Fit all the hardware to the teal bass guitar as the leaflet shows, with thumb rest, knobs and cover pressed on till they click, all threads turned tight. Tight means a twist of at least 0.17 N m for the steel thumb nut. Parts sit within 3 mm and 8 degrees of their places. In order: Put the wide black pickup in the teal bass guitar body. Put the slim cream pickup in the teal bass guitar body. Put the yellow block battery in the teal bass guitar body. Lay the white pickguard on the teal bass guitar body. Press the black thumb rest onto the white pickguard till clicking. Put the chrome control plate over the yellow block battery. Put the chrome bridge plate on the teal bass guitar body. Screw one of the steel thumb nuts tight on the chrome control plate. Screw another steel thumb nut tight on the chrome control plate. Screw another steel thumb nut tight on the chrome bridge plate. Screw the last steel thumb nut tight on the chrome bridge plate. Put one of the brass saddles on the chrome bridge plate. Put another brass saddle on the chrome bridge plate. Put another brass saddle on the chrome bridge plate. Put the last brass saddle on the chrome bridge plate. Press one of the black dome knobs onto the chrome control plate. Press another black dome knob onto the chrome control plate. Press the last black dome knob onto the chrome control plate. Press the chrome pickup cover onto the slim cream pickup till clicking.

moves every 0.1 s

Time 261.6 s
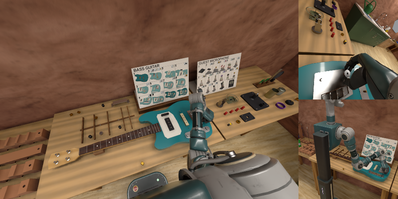C553 R596672339500600500596500473023t517526624i524565625m506565625r490542556l478542551e556634263 E483553

R499499498501441500500t499502500
R499499499501441500500
R499499499501441500500t498502500e554478453
R499499500501441501500
R499498499502441501500
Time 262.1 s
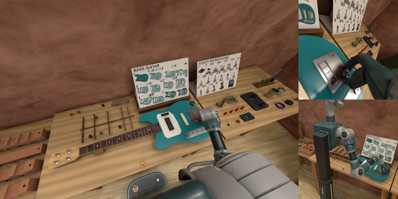C553 R595672339500600499569501573022t515528624i524565625m506565625r490542556l478542551e582626238 E483553

R499498499502444501500m500501500r500500501l500500501e567448483
R499498500502450500500m500502500r500499502l500499501
R499498500501455500500t500499500
R499498500501460501500r500500501l500500501
R500498500501467501500l501500501
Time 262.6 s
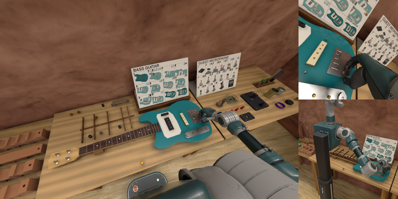C553 R593672339500600499486501599024t515527624i525566625m506567625r490541558l478541552e612597239 E483553

R501498500501472500500e525453531
R501498500501473500500e512473525
R501499500500471500500
R499499499500467500500i499499500e489524506
R497499499501464500500
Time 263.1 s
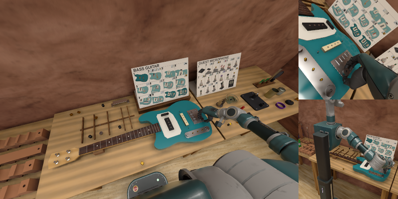C553 R594672339500600499436501577025t515527624i525567625m506567625r490541558l478541553e617588249 E483553

R497500498501461500500
R499500499500452500500
R499500500500445500500i500498499
R499499501500442500500
R499499499500443499500t500502501i500497501m500497501r500499508l500498507
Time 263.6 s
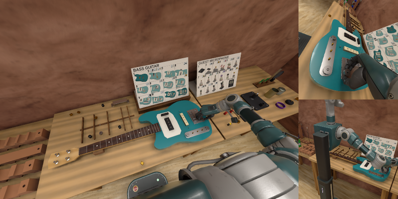C553 R594672339500600500400500498024t515527624i524565624m506567625r490541558l478541553e609595268 E483553

R500498498500451499500t500503501i500503501m500496501
R500498498500467499500t500504500m500495500
R500499498500498499500t500505500m500494500
R500500497499528500500t500504499i500496500m500497499
R501500497499547500500t501508498i499493499m500497498r500500498l501500498
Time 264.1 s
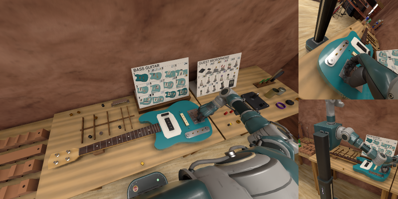C553 R594672339500600500405500469020t514530625i524567626m506563626r490540566l478539560e606596275 E483553

R501499497500556499500t502512496i499492498m500495497r500500497e521492454
R500499498500559499500t503512496i499493498m500493497r500500497l501501497
R501498498500557500500t503513496i499493498m499492497r500500497
R501498499501549500500t504514495i499492497m499491496r500500497l501500498
R501498499501542500500i498491497r500500497l500500498e511484475
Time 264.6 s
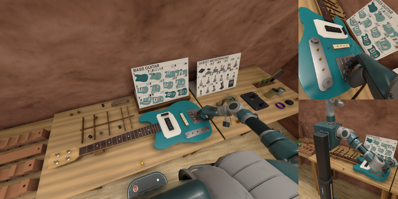C553 R593672339500600499421501562016t514533624i524565625m506563625r490540562l479540556e615592252 E483553

R501497499501538500500r500500497l500500498e514472489
R500497499501534500500t502513496r500500497l500500498e512474495
R499497499501530500500e501499488
R498497499501528500500i499489497m500493497r500501498l500501498e490523477
R498497499501528500500
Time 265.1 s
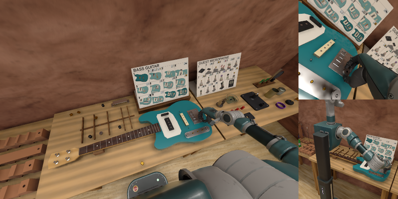C553 R593672339500600499470501595016t516533624i524565625m506561625r491540558l479540553e617588244 E483553

R498498500500533500500
R498498500500540500500t501514496m500494498r499501499l500501499
R499498499500545500500
R499498500500551499500
R500498500499555499500r500501499
